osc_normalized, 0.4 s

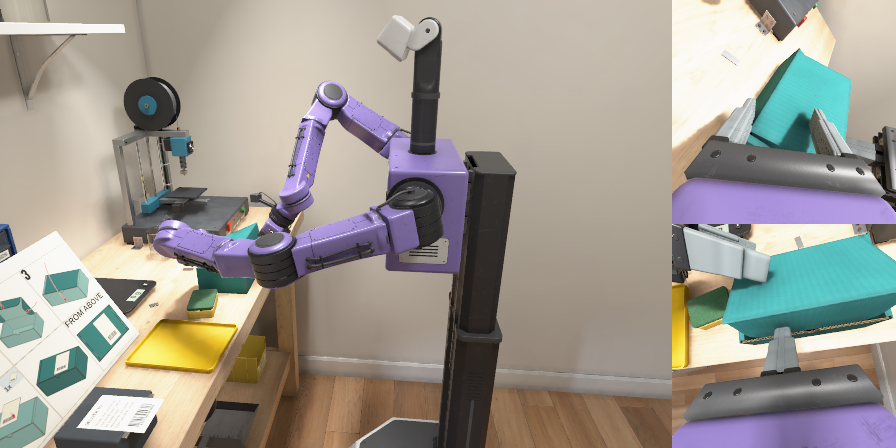R 495 -26 96, 61 1 -80, 1 -100 0, 0. L 616 3 101, -4 -83 -56, -81 -30 51, 77. Base. Camera 121 1158 670, 11 -92 -37, -99 -12 -1

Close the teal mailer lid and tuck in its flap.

[-0.050, -0.018, 0.019, 0.000, 0.000, 0.000, 1.00, -0.003, 0.008, -0.006, -0.001, -0.047, -0.023, -0.63, 0.000, 0.000, 0.000]
